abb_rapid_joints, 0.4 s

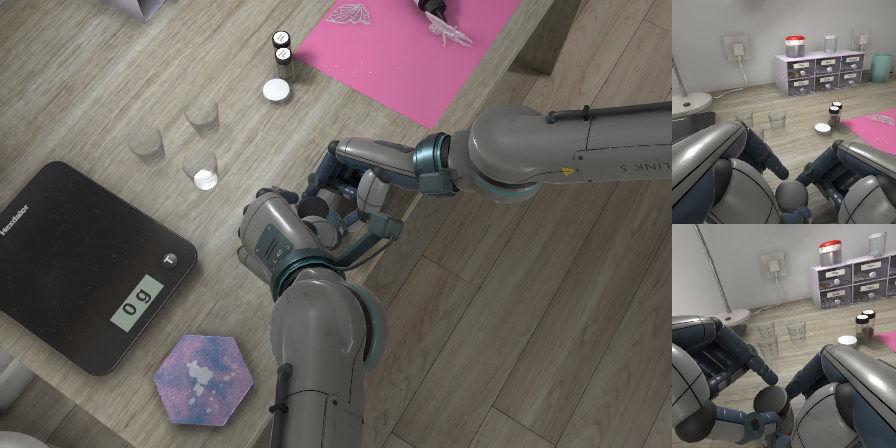R joints 67 3 68 38 12 -9 -37, 680 113 19, -1 76 -65, 100 3 2, 9, tips 13 26 122, 17 68 123, 7 32 70, -8 29 64, -17 31 57. L joints 56 42 98 80 16 32 -86, 678 122 47, 25 -53 -81, -94 -34 -8, 15, tips 20 -22 122, 15 -72 123, 7 -33 70, -8 -28 65, -16 -31 56. Torso joints 816. Camera 392 276 745, 34 -22 -92, -59 -81 -2
T_ROB_R: MoveAbsJ [67.3,3.5,68.2,37.9,11.9,-8.8,-36.9], vmax, fine, tool0;
T_ROB_R: g_MoveTo 8.6;
T_ROB_R: Set_thumb [12.9,26.3,121.6];
T_ROB_R: Set_index [16.7,67.8,123.1];
T_ROB_R: Set_middle [6.8,32.0,69.6];
T_ROB_R: Set_ring [-7.8,28.9,64.1];
T_ROB_R: Set_little [-17.1,31.2,56.5];
T_ROB_L: MoveAbsJ [56.4,42.3,98.1,79.9,16.0,31.8,-86.4], vmax, fine, tool0;
T_ROB_L: g_MoveTo 15.4;
T_ROB_L: Set_thumb [19.6,-21.8,121.9];
T_ROB_L: Set_index [14.8,-71.9,122.7];
T_ROB_L: Set_middle [6.7,-32.7,69.8];
T_ROB_L: Set_ring [-7.8,-28.3,65.3];
T_ROB_L: Set_little [-16.3,-31.0,56.0];
Set_torso [815.7];

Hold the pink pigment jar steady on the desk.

T_ROB_R: MoveAbsJ [67.2,3.0,67.7,36.5,12.2,-10.6,-36.3], vmax, fine, tool0;
T_ROB_R: g_MoveTo 24.8;
T_ROB_R: Set_thumb [14.6,13.4,121.9];
T_ROB_R: Set_index [15.9,80.9,123.2];
T_ROB_R: Set_middle [6.8,32.5,74.6];
T_ROB_R: Set_ring [-8.1,29.3,68.4];
T_ROB_R: Set_little [-17.1,31.2,60.1];
T_ROB_L: MoveAbsJ [59.9,49.6,98.5,90.9,20.0,37.4,-90.8], vmax, fine, tool0;
T_ROB_L: g_MoveTo 23.7;
T_ROB_L: Set_thumb [15.2,-16.8,121.7];
T_ROB_L: Set_index [14.8,-76.8,122.7];
T_ROB_L: Set_middle [6.8,-34.0,82.0];
T_ROB_L: Set_ring [-8.7,-30.2,74.8];
T_ROB_L: Set_little [-17.3,-31.4,65.3];
Set_torso [817.3];
